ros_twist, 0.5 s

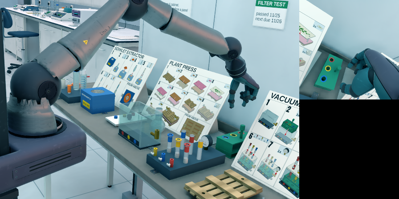R 743 -204 986, 2 9 -100, 94 -33 -1, 27, tips 15 17 124, 16 76 125, 6 44 74, -10 40 66, -21 39 59. Base. Camera -375 -707 1340, 74 61 -29, 65 -76 7

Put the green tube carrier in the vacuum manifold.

twist: {linear: {x: 0.058, y: -0.007, z: -0.113}, angular: {x: -0.10, y: 0.02, z: 0.05}}
gripper: {position: 0.031}
thumb: {thumb_x: 0.000, thumb_y: 0.000, thumb_z: 0.000}
index: {index_x: -0.002, index_y: -0.001, index_z: 0.000}
middle: {middle_x: 0.000, middle_y: 0.000, middle_z: 0.000}
ring: {ring_x: 0.000, ring_y: 0.000, ring_z: 0.000}
little: {little_x: 0.000, little_y: 0.000, little_z: 0.000}
cmd_vel: {linear: {x: 0.000, y: 0.000}, angular: {z: 0.000}}
